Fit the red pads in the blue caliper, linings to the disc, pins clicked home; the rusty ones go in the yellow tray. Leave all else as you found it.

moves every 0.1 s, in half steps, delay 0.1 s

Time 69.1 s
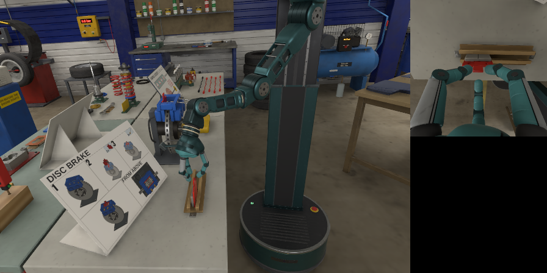C527 R480635437500600500554500584028t500477653i520511652m481511652e545573488

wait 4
R499500502
hold
R499500502
hold
hold
R500514500500506500500t500503500i498499500m502499500
R500526497499510502500t500506500i496498500m504498500
R500530497499508502500
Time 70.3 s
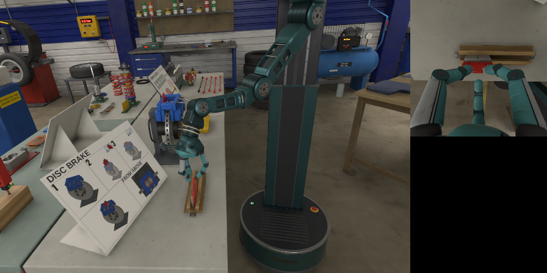C527 R480637438500600500556500583026t500479653i519511652m482510652e545573488

R501528498500506500500t500506500i496498500m504498500
R500520500t500505500i496498500m504498500
R500512500t500505500i496498500m504498500
Rt500506500i496498500m504498500
R500502500t500506500i496498500m504498500
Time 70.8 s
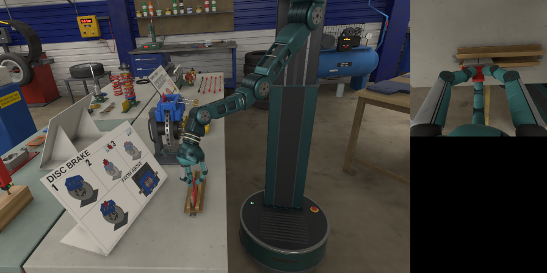C527 R480642437500600500559500581011t500488653i513508652m487507652e545572488

Rt500501500i496498500m501500500
Ri496497500
Rt500499499i495497500m500500499
Ri495497499
Rt500502499i498499499m502499499
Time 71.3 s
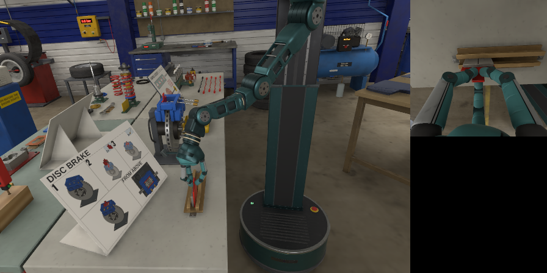C527 R480642437500600500559500581007t500489653i509505653m487507653e545572488

Rt500512494i485492490m516491491
Rt500523486i473485477m529484479
Rt500527481i466480467m536479469
Ri467481469m535480469
Rm534480470
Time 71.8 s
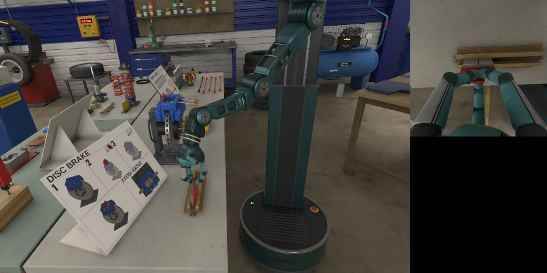C527 R480643437500600500559500581000t500494650i506503651m489506652e545572488

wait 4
R500496500
hold
R500496500
hold
hold
R500492500
R500480500e500482500
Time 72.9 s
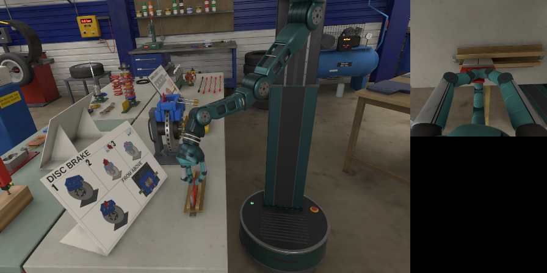C527 R480642437500600500559500581000t500494650i506503651m489506652e545572488

R500464500e500464500
R500448500e500458500
R502444501e502462501
R502450501e502462501
R501460498e500458500
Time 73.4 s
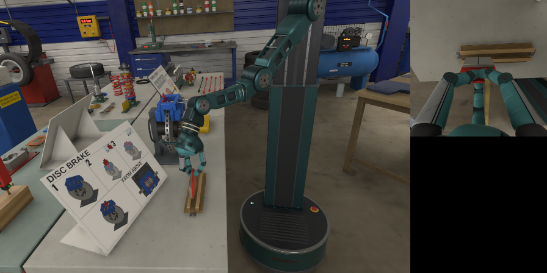C527 R480630437499600500559500581000t500494650i506503651m489506652e545562488

R501476498e498460499
Re498478499
hold
hold
hold
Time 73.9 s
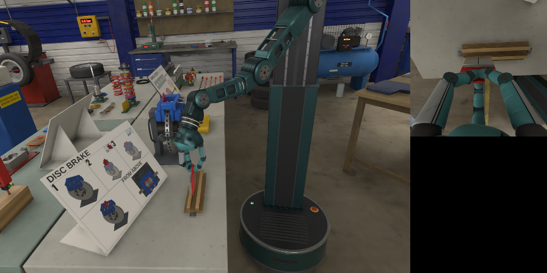C527 R480627437500600500559500581000t500494650i506503651m489506652e545557487

hold
R497478510500500497500
R494458523499500494500
R483434544501500491500
R478422568501500488500
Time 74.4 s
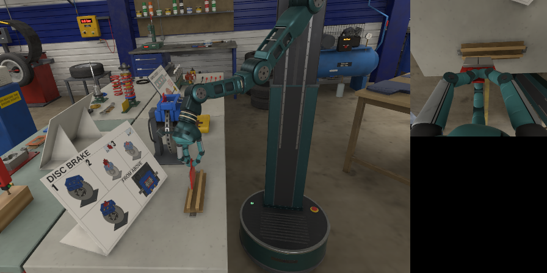C527 R478620442503600500559498581000t500494650i506503651m489506652e543558490

R473412582499500487500
R475410590501500488500
R475410593501500488500
R478414592501500491500
R479412594503500492500
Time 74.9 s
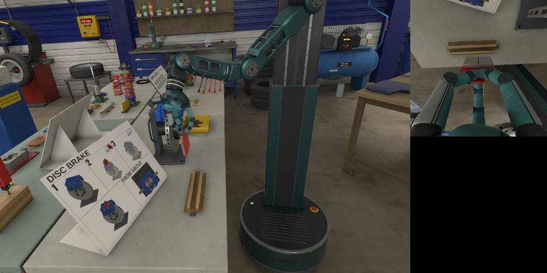C527 R472597465512599500558493581000t500494650i506503651m489506652e535554501

R481412595502500494500
R483414599502500494500
R486418598
R485418600504498498500
R485422600504496501500
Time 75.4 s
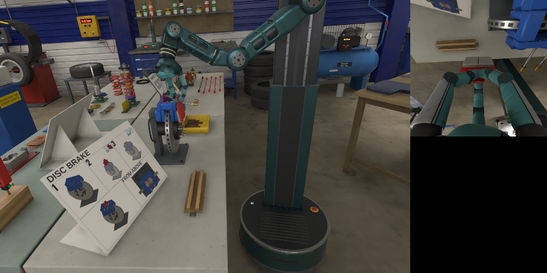C527 R467574492516599502558489581000t500494650i506503651m489506652e526546513

R480432604505496504500
R473446609505498506500
R466468609509498509500
R464490602509496511500
R468504578509496511500
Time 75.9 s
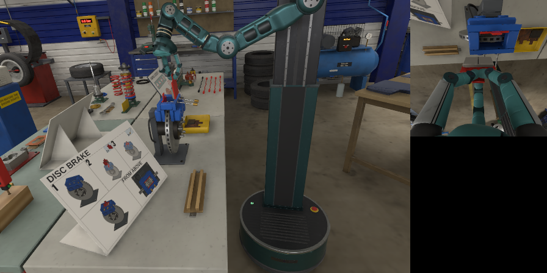C527 R459563520509599508556488582000t500494650i506503651m489506652e521537527

R478510551509496509500
R489506522505498506500
hold
hold
hold
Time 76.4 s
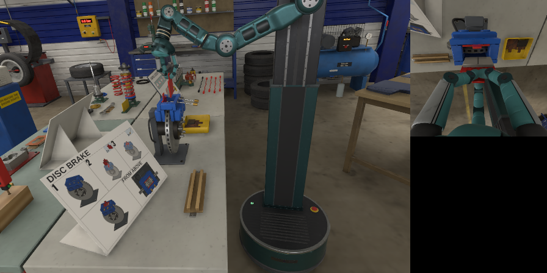C527 R455565527504599512555488583000t500494650i506503651m489506652e521537530

hold
hold
hold
R503498500
R503500500
hold
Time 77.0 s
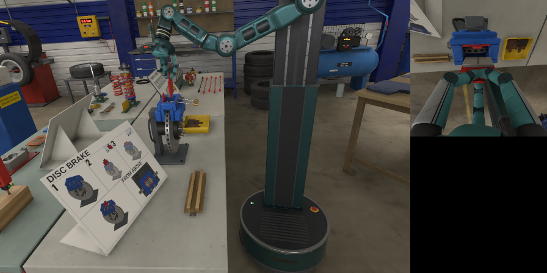C527 R456565527504599512555488583000t500494650i506503651m489506652e521537530

hold
hold
R500508500502500497500
R497518500504500495500
R497518500
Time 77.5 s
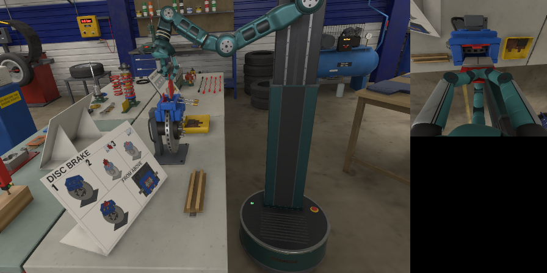C527 R456568527506599513555486582000t500494650i506503651m489506652e521537530

R498514499
R503510492500500500500
R505508486498500499500
R506512495494500498500
R506518505490500497500
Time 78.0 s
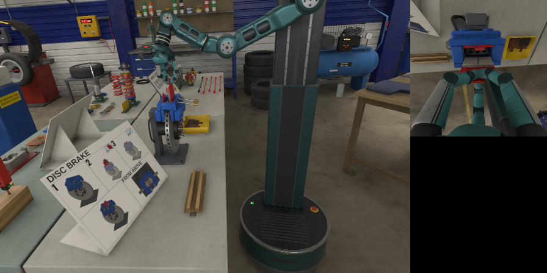C527 R456571526507599511555486583000t500494650i506503651m489506652e522539529

R507526515487500498500
R506530516486500499500
R505532514488500499500
R504534508493500503500
R506534502498500506500
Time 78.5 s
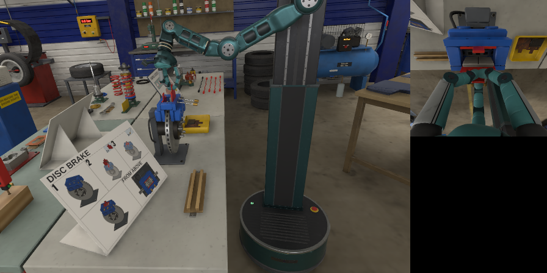C527 R457580529508600501555495584000t500494650i505503651m489506652e524543534

R506532499500500510500
R506526499
R504520501499500504500
R502514501
R500510500
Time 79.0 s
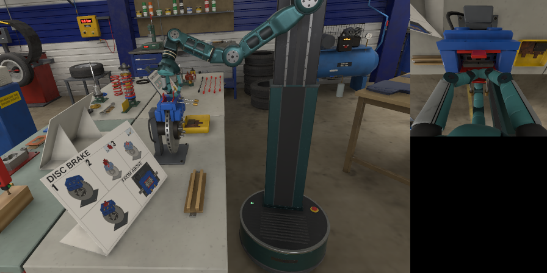C527 R458587529502600501555498584000t500494650i505503651m489506652e528549534

R500504500
hold
hold
Rt500513492i482490487m519489487
R500498500t500499500i499500500m501500500
R500496500i501500500m499500500
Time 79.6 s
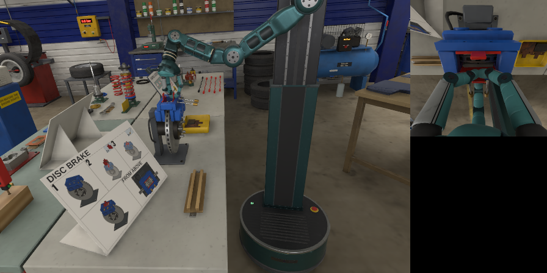C527 R458588529502600501555498584001t500493651i506504652m488507652e528549534

R501496498t500499500i501501500m499500500
R501494498t500499499i501501499m500500499
R500492500t500498499i501501499m499500499
R500484500t500490500i509505500m493504499
R500478500t500486502i511507501m491505500
